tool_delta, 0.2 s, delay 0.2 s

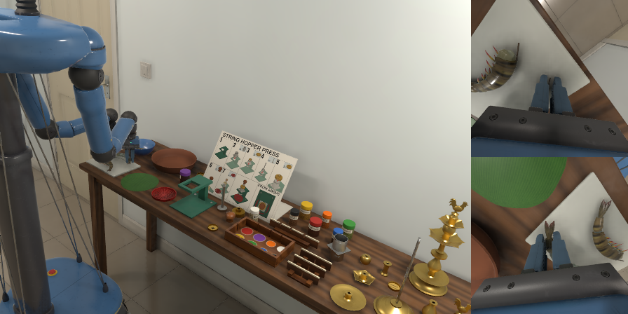R -456 913 1800, 0 100 0, -95 0 -30, 15. L -573 943 1897, 0 100 0, -1 0 100, 10. Base. Camera 965, 4 43 90, 100 -9 0

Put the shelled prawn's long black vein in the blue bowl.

R500500500500500500499 L500499501500500500491
